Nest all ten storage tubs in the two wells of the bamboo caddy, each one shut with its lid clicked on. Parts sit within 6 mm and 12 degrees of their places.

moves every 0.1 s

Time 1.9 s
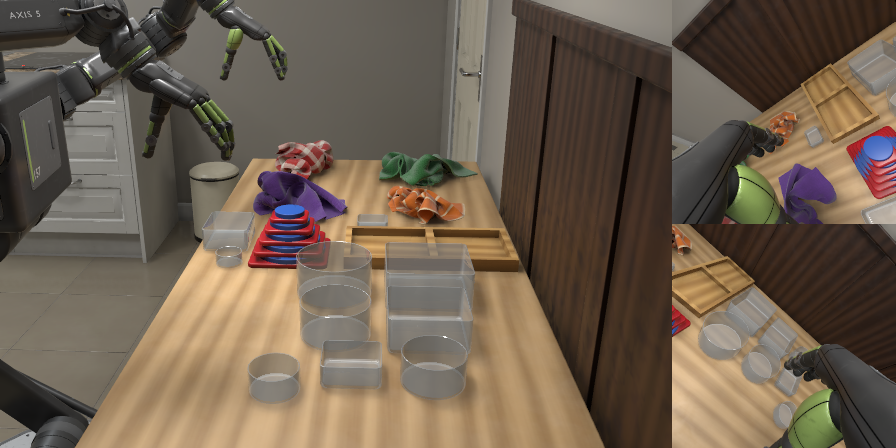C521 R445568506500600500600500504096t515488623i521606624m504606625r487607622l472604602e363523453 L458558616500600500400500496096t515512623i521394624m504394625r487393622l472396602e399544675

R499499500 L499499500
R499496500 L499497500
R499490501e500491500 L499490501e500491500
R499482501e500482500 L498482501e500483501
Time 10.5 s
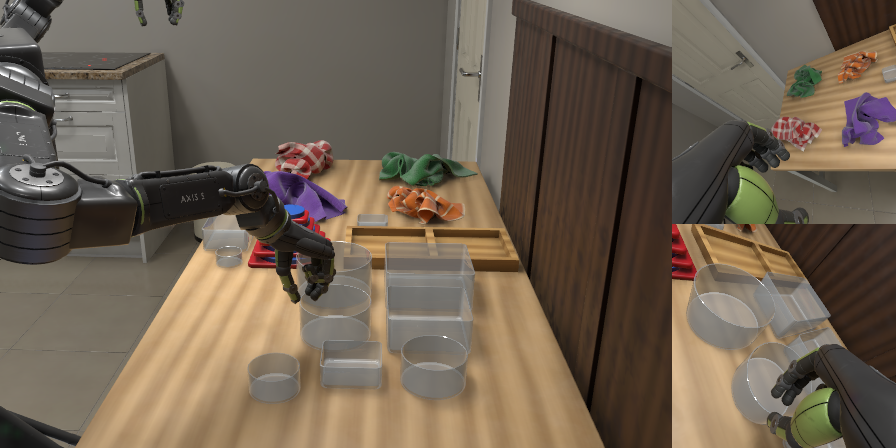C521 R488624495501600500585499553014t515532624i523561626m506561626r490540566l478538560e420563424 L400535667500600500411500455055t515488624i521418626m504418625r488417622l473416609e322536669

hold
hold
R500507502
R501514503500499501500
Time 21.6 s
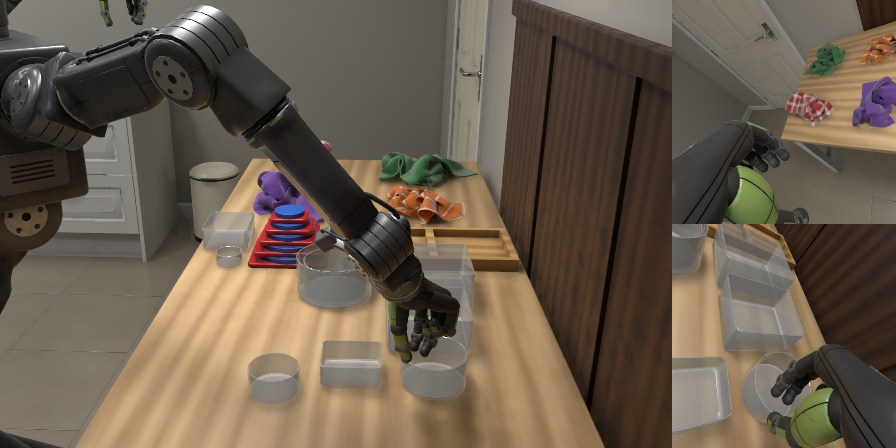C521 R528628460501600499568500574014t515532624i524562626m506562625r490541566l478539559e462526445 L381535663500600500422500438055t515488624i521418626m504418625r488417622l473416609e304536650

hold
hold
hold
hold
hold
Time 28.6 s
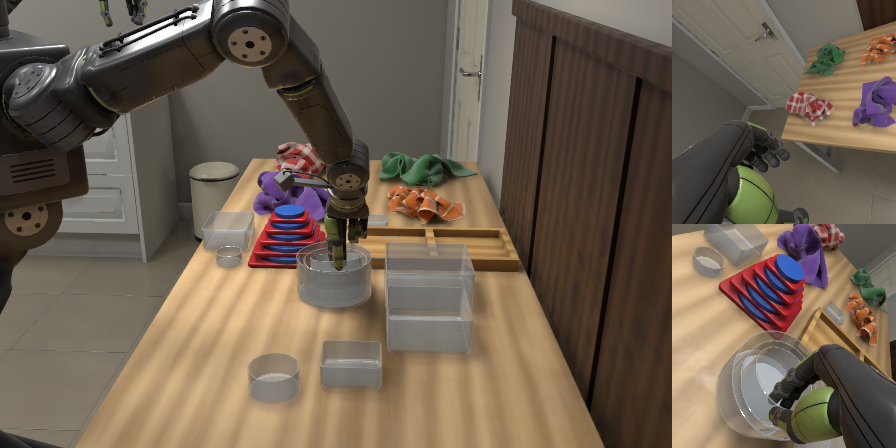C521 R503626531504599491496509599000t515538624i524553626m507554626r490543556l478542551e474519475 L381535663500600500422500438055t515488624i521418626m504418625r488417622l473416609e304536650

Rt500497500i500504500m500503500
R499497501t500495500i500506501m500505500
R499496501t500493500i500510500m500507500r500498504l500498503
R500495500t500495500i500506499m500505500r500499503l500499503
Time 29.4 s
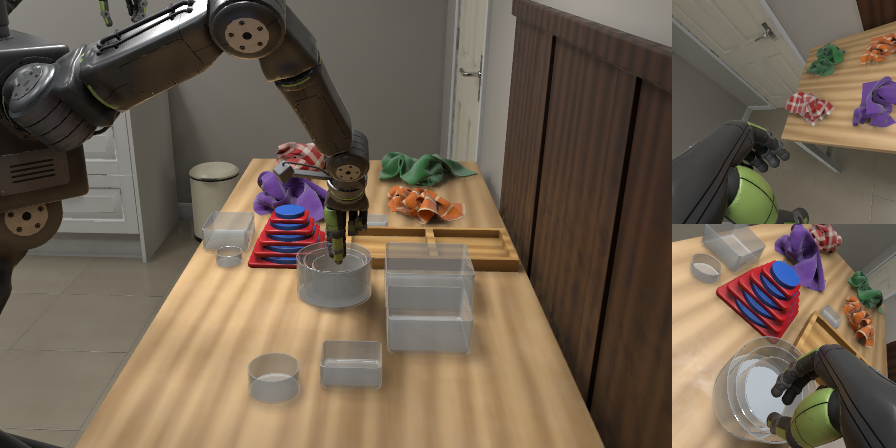C521 R503623532504600491496509599015t515532624i524562625m506562626r490541562l479540556e473516475 L381535663500600500422500438055t515488624i521418626m504418625r488417622l473416609e304536650

R500496499
Rr500500502
Rr500500502l500500502
hold
R499499500t500494500i500506500m500506500r500499501
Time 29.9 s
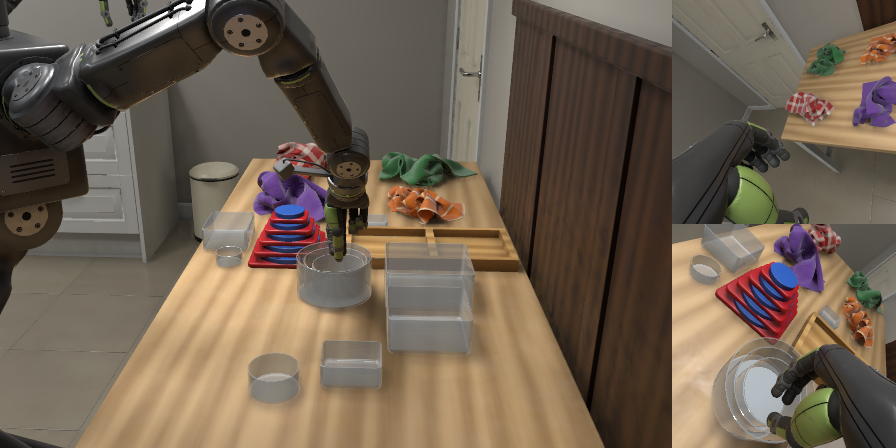C521 R503621532504600491496509599014t515532624i524562625m507562626r490541565l478540559e473516475 L381535663500600500422500438055t515488624i521418626m504418625r488417622l473416609e304536650

R499500503501500500500t500489500i500511500m500511500r500499501l501499501
R499501506502500501500
R499502509504500501500
R499502511505500501500
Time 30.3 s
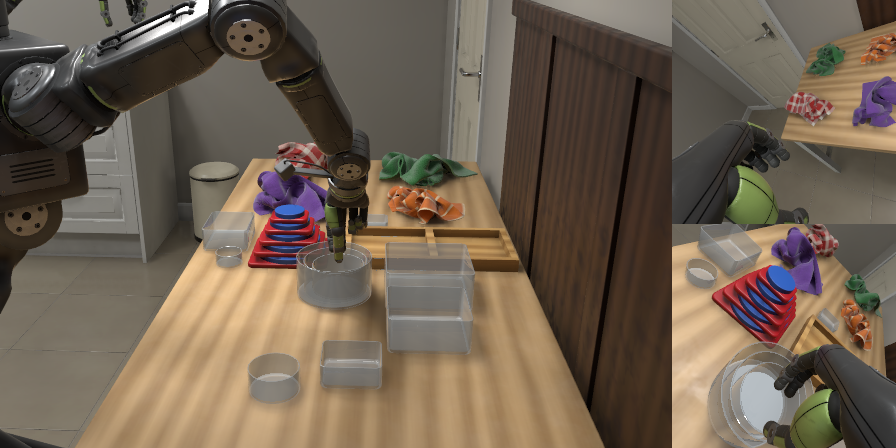C521 R503622535503600494496506600035t515522624i524572625m507572626r490540566l479539560e474518475 L381535663500600500422500438055t515488624i521418626m504418625r488417622l473416609e304536650

R499502511504500501500
R499503510504500501500
R499509507
R499515502
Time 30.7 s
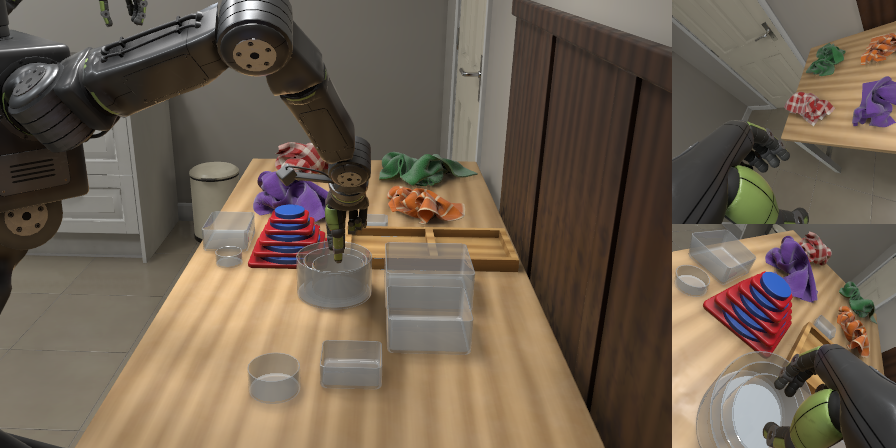C521 R503625540502600499495501600036t515521624i524573625m507573626r490540566l479539560e476522475 L381535663500600500422500438055t515488624i521418626m504418625r488417622l473416609e304536650

R499515499
R499512498
R497507498
R494501499
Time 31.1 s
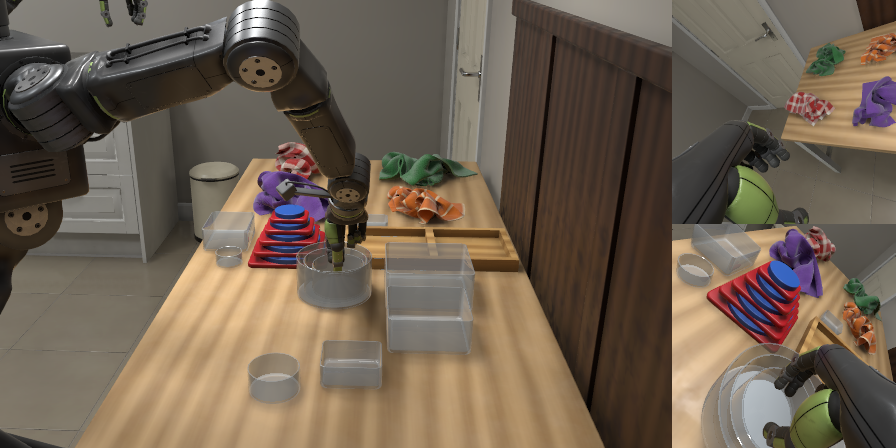C521 R502631540502600499495501600036t515521624i524573625m507573626r490540566l479539560e477527475 L381535663500600500422500438055t515488624i521418626m504418625r488417622l473416609e304536650

R491499498
R489499498
R490498498
R493498498
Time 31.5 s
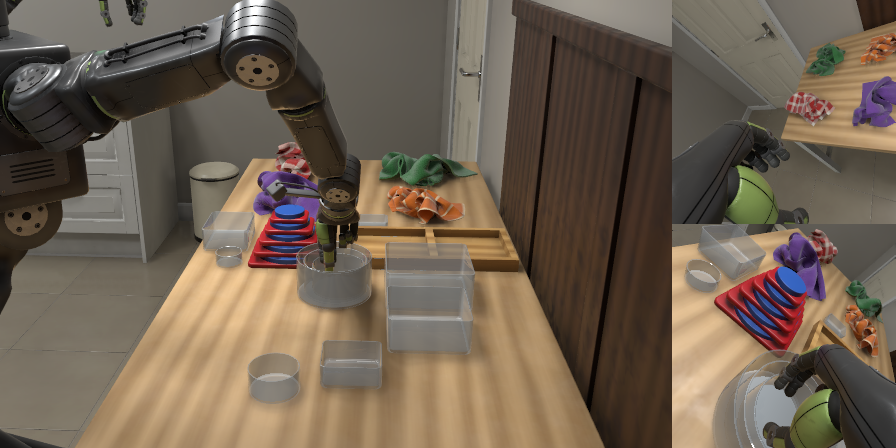C521 R498631539502600499495501600036t515521624i524573625m507573626r490540566l479539560e476526474 L381535663500600500422500438055t515488624i521418626m504418625r488417622l473416609e304536650

R496499498
R497500499
hold
R499499499
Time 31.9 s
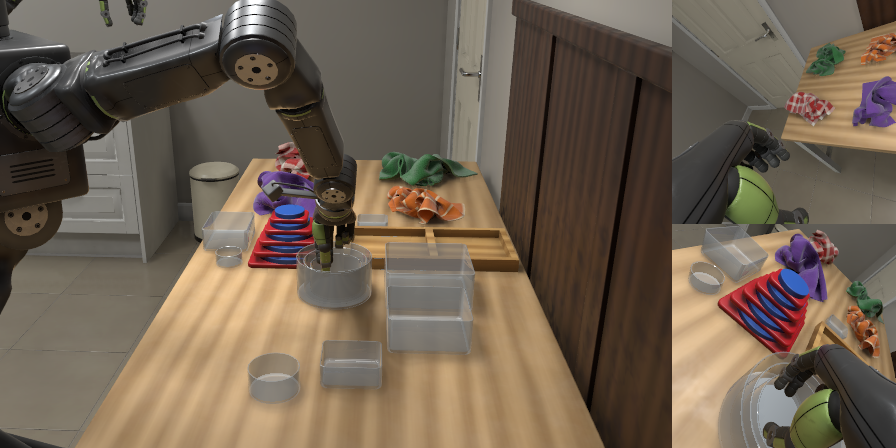C521 R497631539502600499495501600036t515521624i524572625m507573626r490540566l479539560e476526473 L381535663500600500422500438055t515488624i521418626m504418625r488417622l473416609e304536650

R503499500
R506499501
R505499501
hold
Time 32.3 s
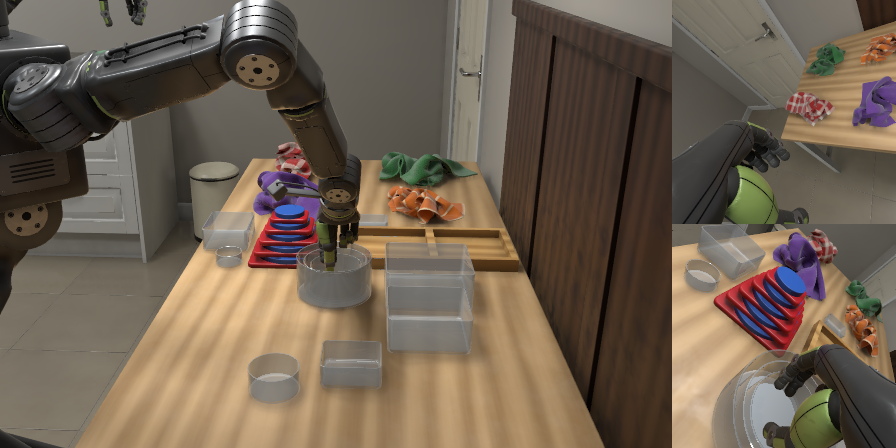C521 R499631540502600499495501600036t515521624i524572625m507573626r490540566l479539560e477526474 L381535663500600500422500438055t515488624i521418626m504418625r488417622l473416609e304536650

hold
hold
hold
R503499500
R505499500
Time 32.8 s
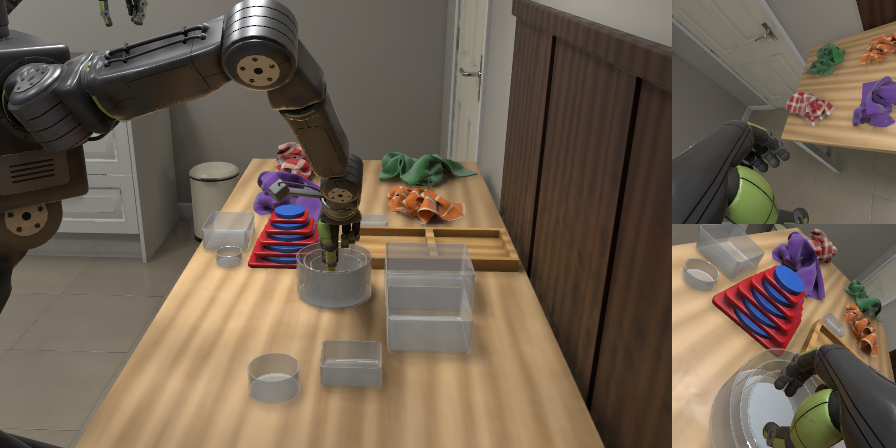C521 R500631540502600499495501600036t515521624i524572625m507573626r490540566l479539560e477526474 L381535663500600500422500438055t515488624i521418626m504418625r488417622l473416609e304536650

R500499499
R493499499
R491499498
R492499498
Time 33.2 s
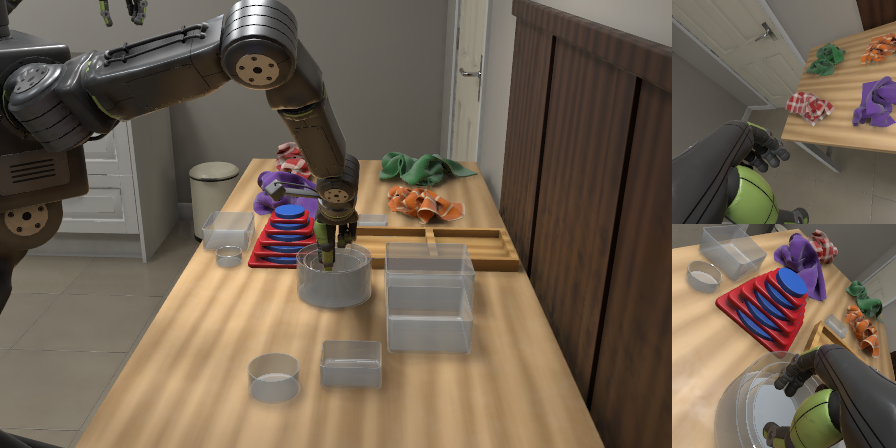C521 R498631539502600499495501600036t515521624i524572625m507573626r490540566l479539560e476526474 L381535663500600500422500438055t515488624i521418626m504418625r488417622l473416609e304536650

R495499499
R497499499
hold
hold
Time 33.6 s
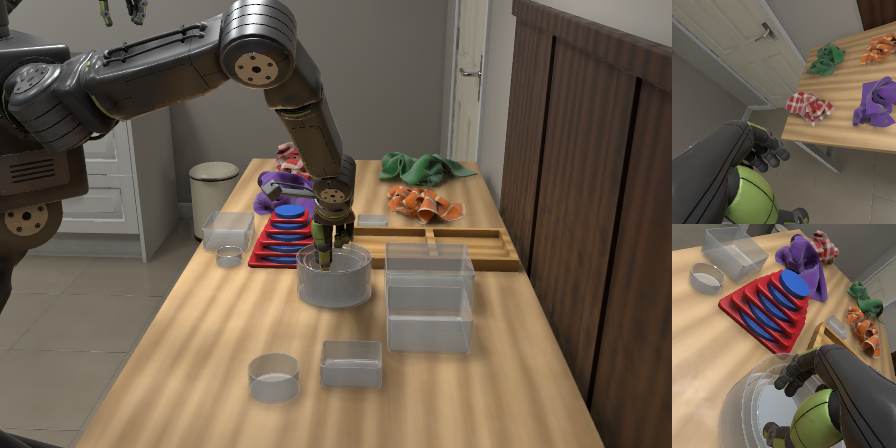C521 R497631539502600499495501600036t515521624i524572625m507573626r490540566l479539560e476525473 L381535663500600500422500438055t515488624i521418626m504418625r488417622l473416609e304536650

R503499501
R506499502
R505499501
hold
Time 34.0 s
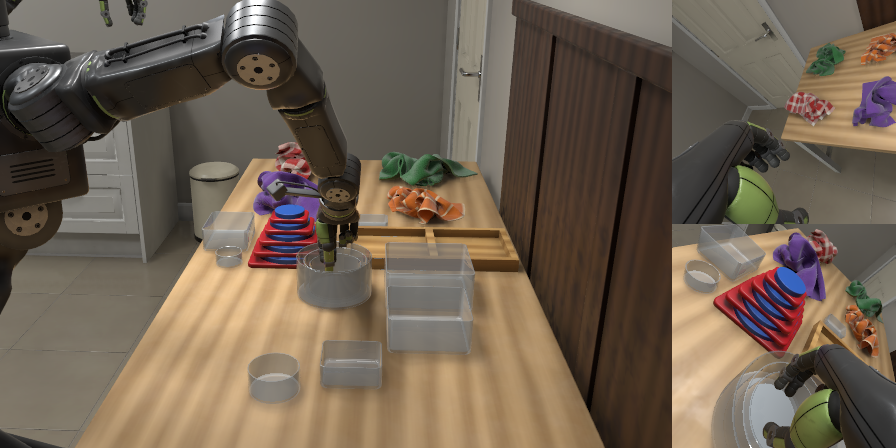C521 R499631540502600499495501600036t515521624i524572625m507573626r490540566l479539560e477526474 L381535663500600500422500438055t515488624i521418626m504418625r488417622l473416609e304536650

hold
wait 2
R499494499
R499488499
R499480499
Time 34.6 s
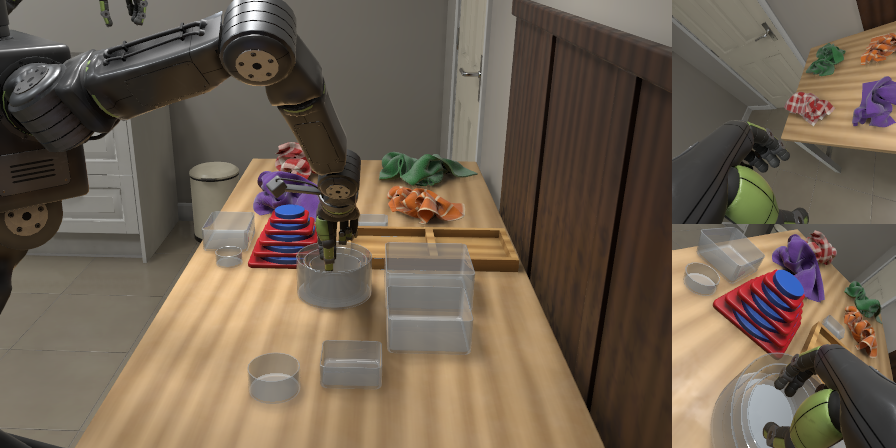C521 R499628540502600499495501600036t515521624i524572625m507573626r490540566l479539560e476524474 L381535663500600500422500438055t515488624i521418626m504418625r488417622l473416609e304536650

R499474500
R499477500
R499484499
R500491499
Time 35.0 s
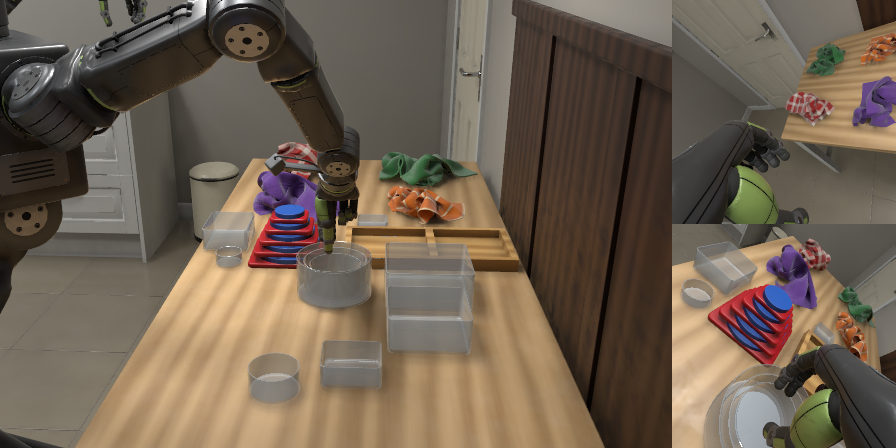C521 R498619540502600499496501600036t515521624i524572625m507573626r490540566l479539560e473517474 L381535663500600500422500438055t515488624i521418626m504418625r488417622l473416609e304536650

hold
hold
hold
R499493499
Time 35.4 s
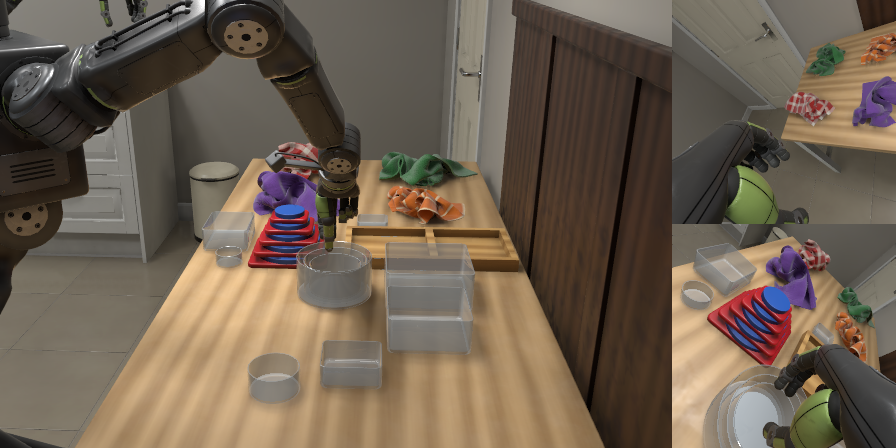C521 R499619540502600499496501600036t515521624i524572625m507573626r490540566l479539560e473516474 L381535663500600500422500438055t515488624i521418626m504418625r488417622l473416609e304536650

R499486499
R499476500
R499468500
R499457500
